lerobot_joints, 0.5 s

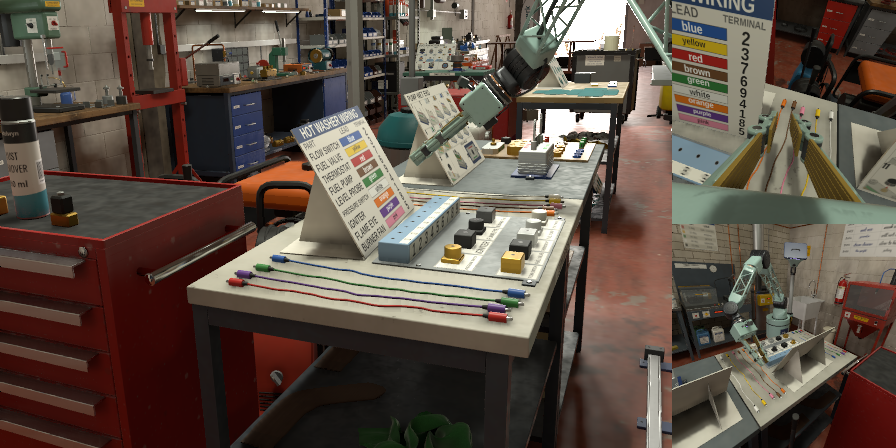R joints 58 46 86 67 51 -115, 749 -694 992, 74 15 -65, 19 -98 -1, 26. Torso joints 46. Base. Camera 231 980 1315, 40 -87 -28, -91 -41 -3
{"j1.pos": 57.9, "j2.pos": 46.0, "j3.pos": 85.8, "j4.pos": 66.8, "j5.pos": 50.6, "j6.pos": -115.3, "grip.pos": 15, "t1.pos": 45.5, "forward.pos": 0.0, "left.pos": 0.0, "turn_left.pos": 0.0}

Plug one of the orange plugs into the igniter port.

{"j1.pos": 54.7, "j2.pos": 50.2, "j3.pos": 83.3, "j4.pos": 72.3, "j5.pos": 48.6, "j6.pos": -118.3, "grip.pos": 15, "t1.pos": 45.5, "forward.pos": 0.0, "left.pos": -0.2, "turn_left.pos": 0.0}
